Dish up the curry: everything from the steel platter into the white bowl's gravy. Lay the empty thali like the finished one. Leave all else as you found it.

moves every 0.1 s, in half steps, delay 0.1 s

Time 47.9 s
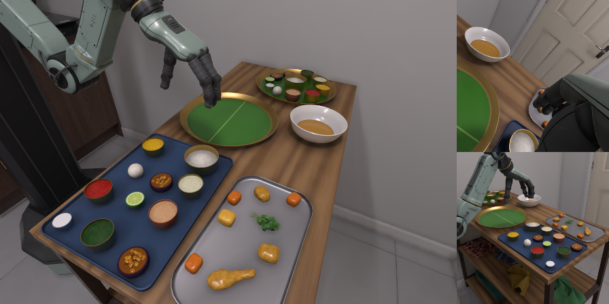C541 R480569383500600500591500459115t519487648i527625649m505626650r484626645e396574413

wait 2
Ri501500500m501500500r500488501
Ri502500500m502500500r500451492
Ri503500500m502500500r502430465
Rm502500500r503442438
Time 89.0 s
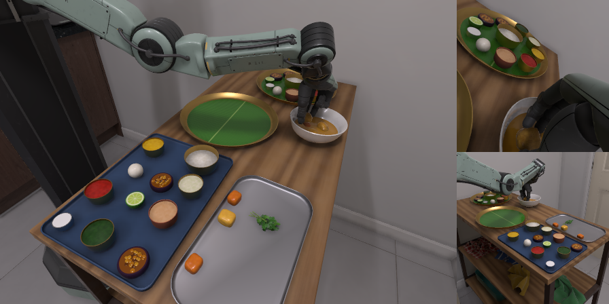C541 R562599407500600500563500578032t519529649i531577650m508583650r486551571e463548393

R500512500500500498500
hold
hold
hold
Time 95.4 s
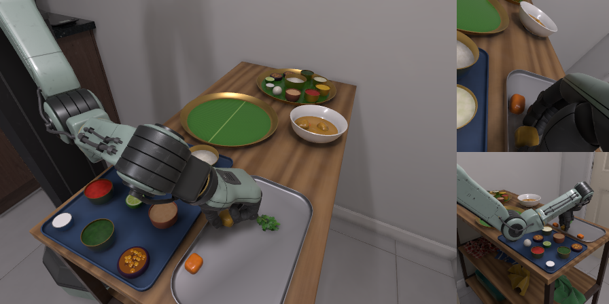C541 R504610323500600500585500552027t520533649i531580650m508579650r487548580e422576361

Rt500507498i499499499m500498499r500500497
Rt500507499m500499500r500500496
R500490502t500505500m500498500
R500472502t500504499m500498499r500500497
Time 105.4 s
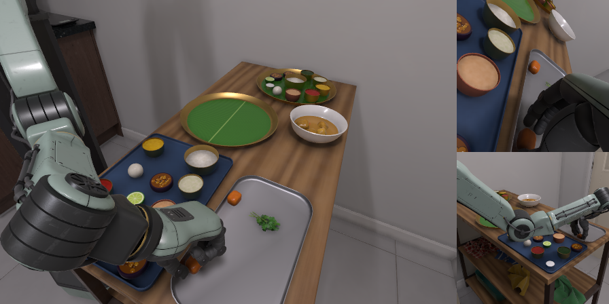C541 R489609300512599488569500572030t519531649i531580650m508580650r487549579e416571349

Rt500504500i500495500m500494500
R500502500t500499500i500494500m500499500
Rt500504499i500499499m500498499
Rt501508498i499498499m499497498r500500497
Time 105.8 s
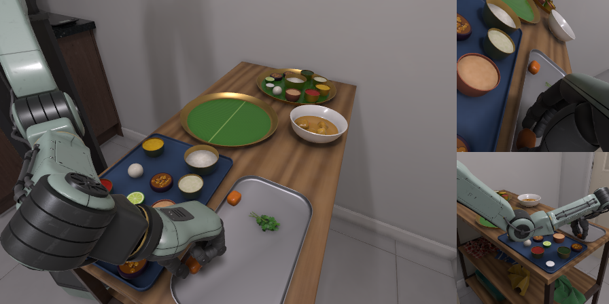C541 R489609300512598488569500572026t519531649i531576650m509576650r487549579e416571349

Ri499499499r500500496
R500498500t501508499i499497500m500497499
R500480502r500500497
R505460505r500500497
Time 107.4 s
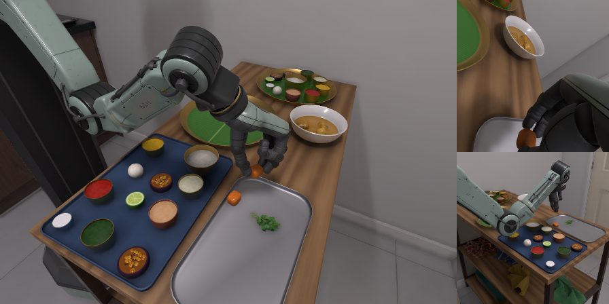C541 R521591344507598484589501545023t520534648i530577650m508575650r487551569e429578372

R561500587500522500500
R563498587500520500500
R563498587500520498500
R561500587500522498500
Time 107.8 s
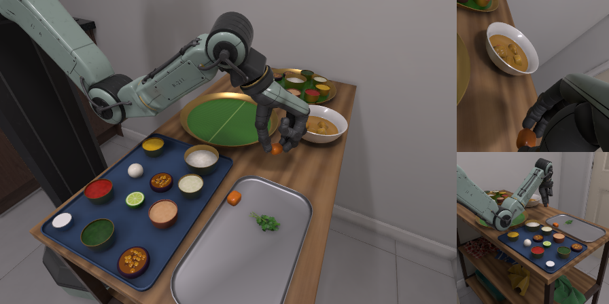C541 R534591363504599483595501530023t520534648i530577650m508575650r487551569e435577384

R561500587500522498500
R561498587500522498500
R561500587500522498500
R561500585500520498500
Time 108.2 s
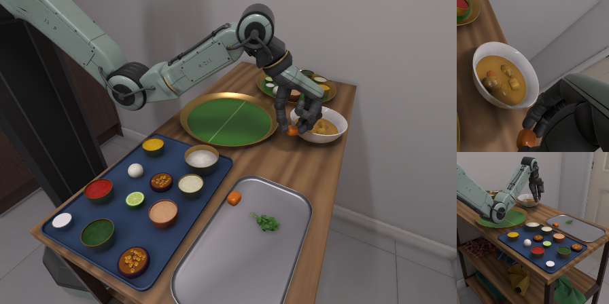C541 R548591383501599483599501512023t520534648i530577650m508575650r487551569e442574395

R561500585500520498500
R563498585500520498500
R558500582500516498500
R553502576500510498500
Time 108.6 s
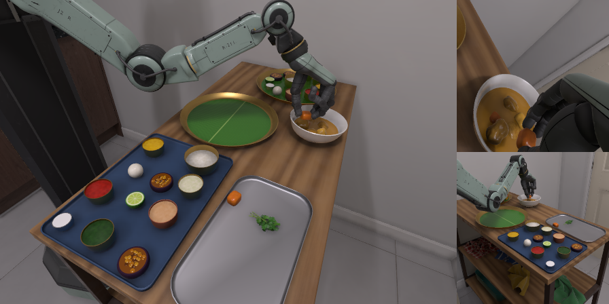C541 R562591402499598483600501497023t520534648i530577650m508575650r487551569e451567407

R541506557
R527506537
R512504517
R504502503502500500500t499506499i500497499
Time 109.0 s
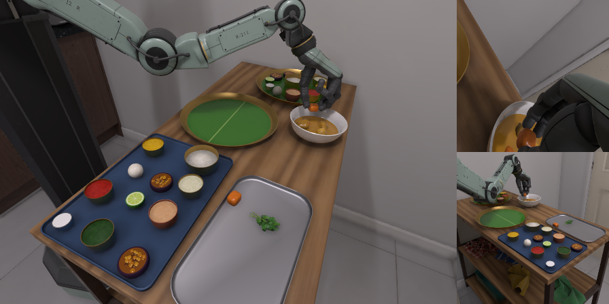C541 R570592414499598482600500494023t520534648i530577650m508575650r487551569e457558414

R500500498
hold
R500502498
R500514498500500498500
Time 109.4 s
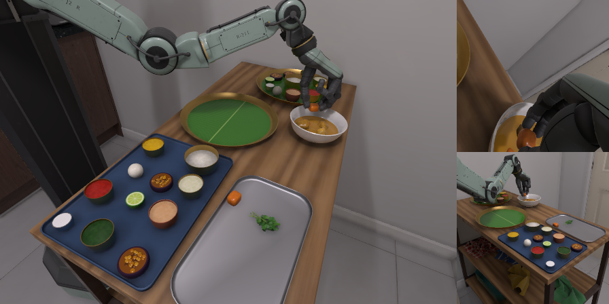C541 R570592414499599483600500494023t519533649i531576650m508575650r487551569e457558414

R498526498
R498534498
R500536500498500500500
R500532500
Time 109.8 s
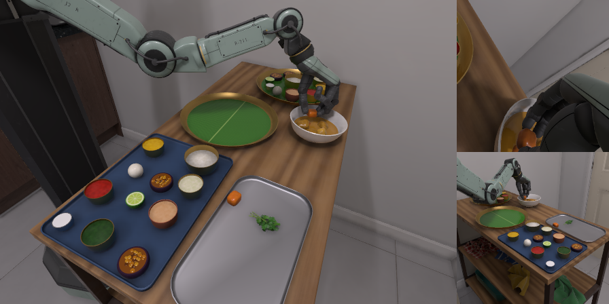C541 R569598413499599483600500494023t519533649i531576650m508575650r487551569e456560414

R500522500
R500512498
hold
hold
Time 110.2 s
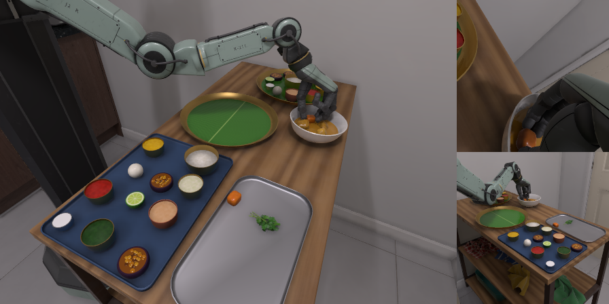C541 R570603413499598482600500494023t519533649i531576650m508575650r487551569e455561414

hold
Rt501505499i500498499m500498499
Rt500502500i500499500m500499500
Rt500499500i500501500m500501500
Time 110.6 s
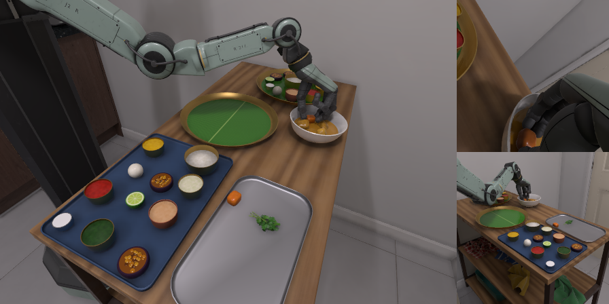C541 R570603413499598482600500494024t519533649i531576650m509576650r487551569e455561414

hold
Rt500499500i500501500m500501500
Rt500499500i500501500m500501500
Rt500497500i500503500m500503500
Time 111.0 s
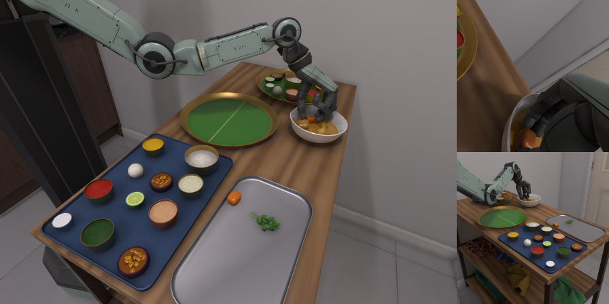C541 R570603413499598482600500494027t519532649i531578650m509577650r487551569e455561414

Rt500494500i500507500m500508500r500499503
Rt501493500i500508500m500509500r500499506
Rt501496500r500499507
Rt501499500m500504500r500499506
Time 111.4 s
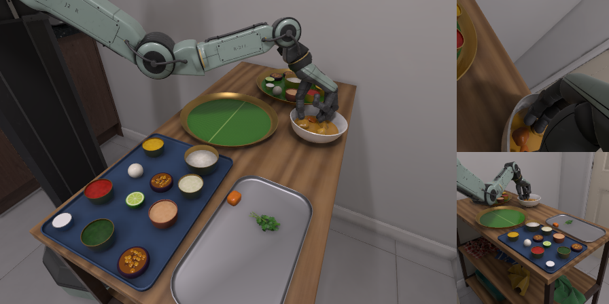C541 R570602413499598482600500494041t519525649i531585650m509585650r487549573e455561414

Rr500499504
Rt500501500r500499503
Rm499502500r500500502
R500498500
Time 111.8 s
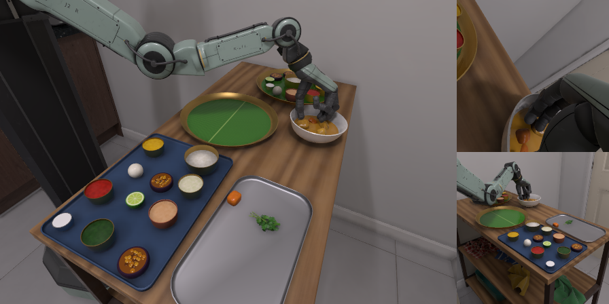C541 R570602413499598482600499494042t519525649i531586650m508587650r487548579e455561414

R498482498
R493464491
R478454470500498500500m501499500
R462454450500494500500
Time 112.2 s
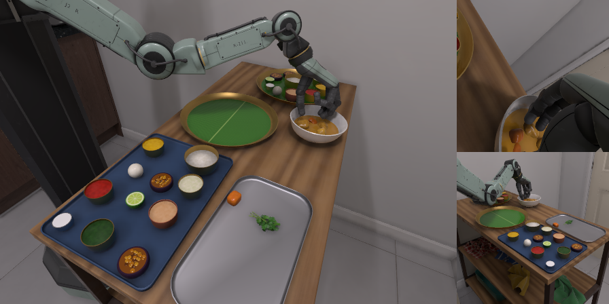C541 R568597412500598482600499494043t519526649i531587650m508588650r487549580e455561414

R450466434502484500500
R442478420500476502500m500499500
R438490417500470502500
R436496417500468502500
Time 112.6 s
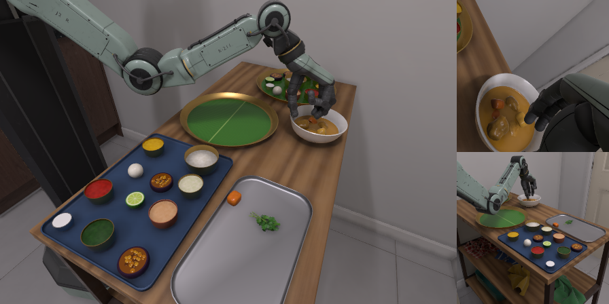C541 R557590397503598482600499508042t519526649i531587650m508587650r487549580e449569405

R435500415500468502500
R437500415500466502500
R437502415500466502500
R435500415500468502500
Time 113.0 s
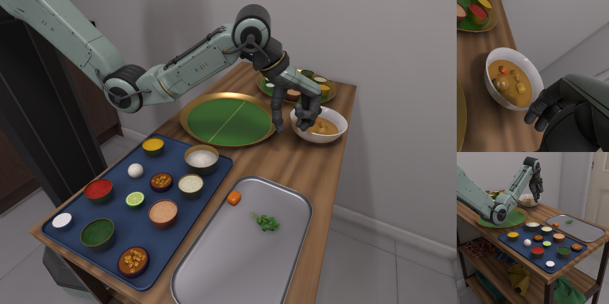C541 R543590378507598483594499533042t519526649i531587650m508587650r487549580e441575393

R435502415500468502500
R437500415500466502500
R437500415500466502500
R437502415500466502500
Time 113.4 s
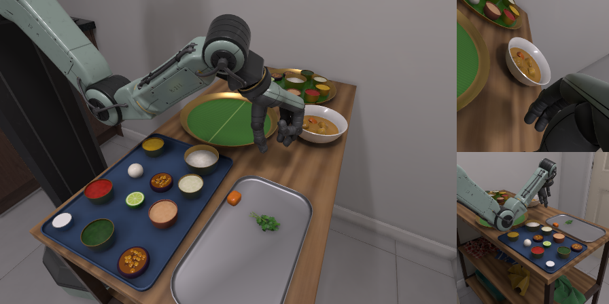C541 R529590360511598485583499555042t519526649i531587650m508587650r487549580e434577381

R437502415502468502500
R437504415502468502500
R440510419500474502500
R445516428500482502500
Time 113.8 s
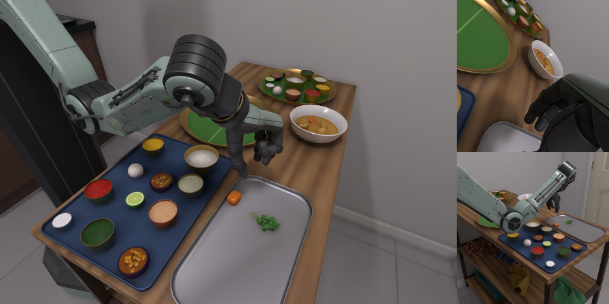C541 R515591342514598489567499574042t519526649i531587650m508587650r487549580e430575368

R462522448500490502500
R479524472
R493516489
R500506498
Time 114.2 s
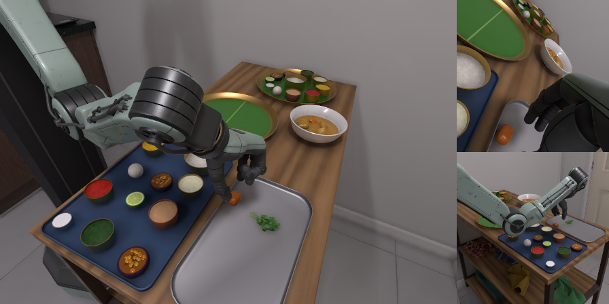C541 R508596332514599490562499578042t519526649i531587650m508587650r487549580e426574362

R500500500498500500500
hold
R500500502t500499500i500501500m500501500
R501508510t500498500i500502500m500502500
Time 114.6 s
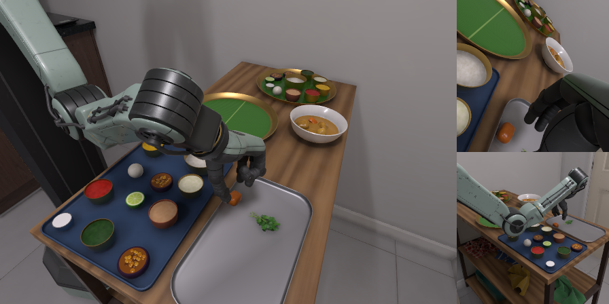C541 R508596332514598489562500578042t519526649i531587650m508587650r487549580e426574362

R502518518
R501532524
R501542524
R502542514498500500500
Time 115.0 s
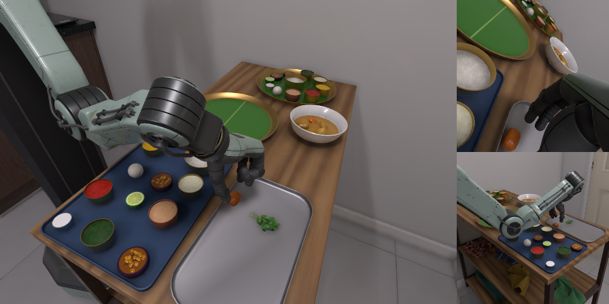C541 R508601336513599489562500578045t519524649i531588650m508588650r487549580e425577365

R500536504
R500528500
R498520500
R500512500
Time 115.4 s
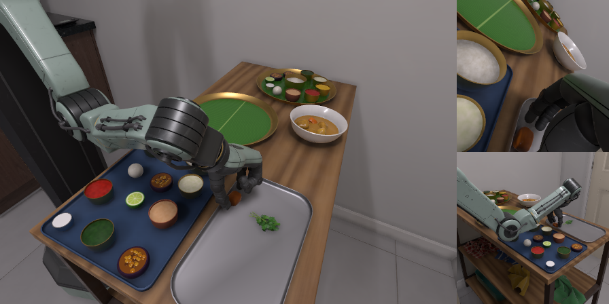C541 R508609337513598489562501578045t519524649i531588650m508588650r487549580e423579368

R500504500
hold
hold
Rt500503500i500498500m500498500
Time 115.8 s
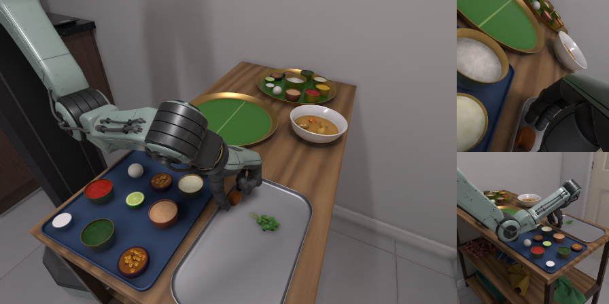C541 R508609337514598489562500578045t519524649i531588650m508588650r487549580e423580368

Rt500506500i500494500m500495500
Rm500495500
Rt500505500i500494500m500495500
Rt500504500i500494500m500495500
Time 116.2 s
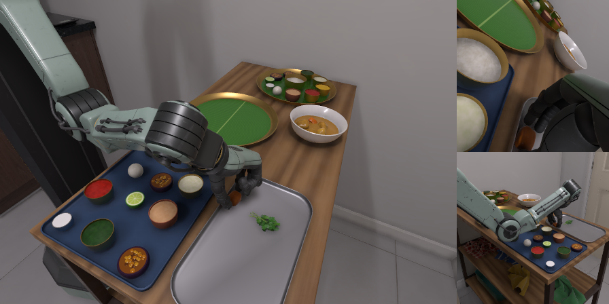C541 R508609337514598489562500578035t519529649i531584650m508584650r487549580e423580368

Rt500504500i500494500m500495500
Rt500505500i500493500m500495500
Rt500500499i500498499m500495500
Rt500499500m500495500
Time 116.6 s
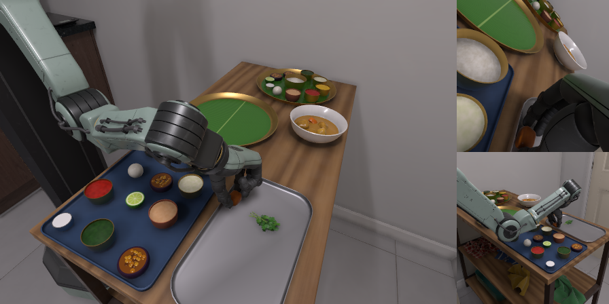C541 R508609337514598489562500578027t519532649i531580651m508578650r487549580e423579368

Rt500504499i499496499m500499499
Rt501509498i499494499m500500499r500500498
Rt501510498m500499499r500500496
R500498500
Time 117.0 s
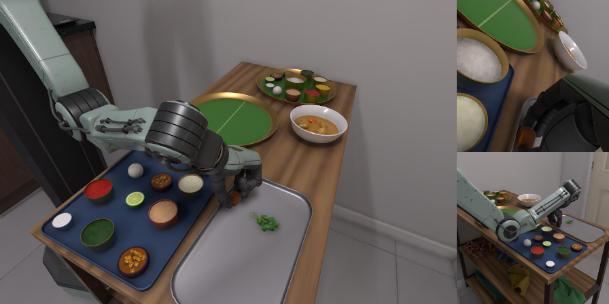C541 R508609337514598489562500578026t519533649i531579650m508577650r487549579e423580368

R500482500r500500496
R504462503t501507499i499494499m500497499r500500497
R516440518500502500500r500500497
R531430537500506500500r500501497
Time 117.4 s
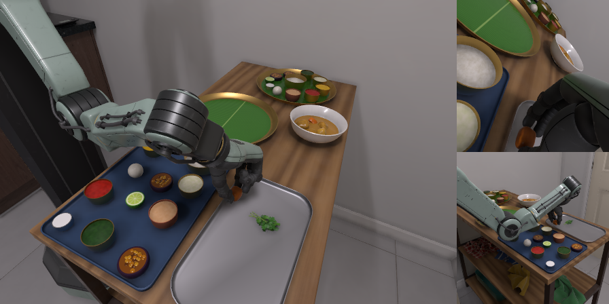C541 R509604338513598489563500578025t519533649i531578650m509576650r487549574e424579368

R547440553500518500500
R558458567500528500500r500501498
R565474575500532500500
R568486576500534500500r500501498
